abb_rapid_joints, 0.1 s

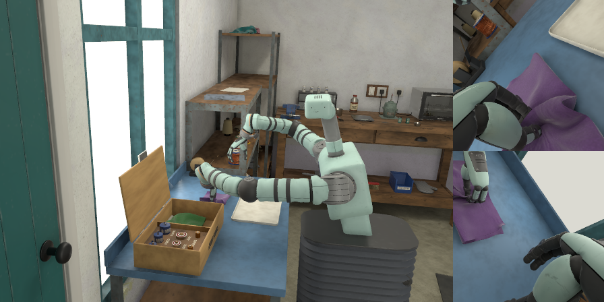R joints 85 87 -47 112 117 -96 65, 534 -281 162, -17 -4 -98, 96 21 -18, 52, tips 13 7 104, 18 72 105, 4 72 105. L joints 98 23 -70 51 130 -72 -30, 622 -70 12, 0 0 -100, -1 100 0, 0, tips 13 -37 102, 17 -48 104, 3 -47 104. Torso joints 130. Base. Camera 291 1589 758, 16 -95 -28, -98 -17 3
T_ROB_R: MoveAbsJ [84.9,86.6,-47.3,111.9,116.7,-96.3,65.3], vmax, fine, tool0;
T_ROB_R: g_MoveTo 52.2;
T_ROB_R: Set_thumb [12.7,6.9,104.4];
T_ROB_R: Set_index [17.9,71.7,105.3];
T_ROB_R: Set_middle [3.6,71.8,105.2];
T_ROB_L: MoveAbsJ [97.9,22.8,-70.1,50.8,130.2,-71.7,-29.8], vmax, fine, tool0;
T_ROB_L: g_MoveTo 0.0;
T_ROB_L: Set_thumb [13.1,-36.8,102.3];
T_ROB_L: Set_index [16.8,-48.4,104.2];
T_ROB_L: Set_middle [3.5,-46.9,103.6];
Set_torso [129.8];
Set_base [0.0,0.0,0.0];

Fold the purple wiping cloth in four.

T_ROB_R: MoveAbsJ [85.0,86.6,-47.3,111.8,116.7,-96.4,65.3], vmax, fine, tool0;
T_ROB_R: g_MoveTo 52.6;
T_ROB_R: Set_thumb [12.5,7.3,104.4];
T_ROB_R: Set_index [17.8,71.1,105.3];
T_ROB_R: Set_middle [3.6,72.2,105.2];
T_ROB_L: MoveAbsJ [97.7,22.5,-70.2,50.4,130.1,-71.7,-30.1], vmax, fine, tool0;
T_ROB_L: Set_thumb [15.1,-53.9,94.3];
T_ROB_L: Set_index [16.8,-35.4,99.2];
T_ROB_L: Set_middle [3.4,-41.9,101.6];
Set_base [0.0,0.1,0.0];
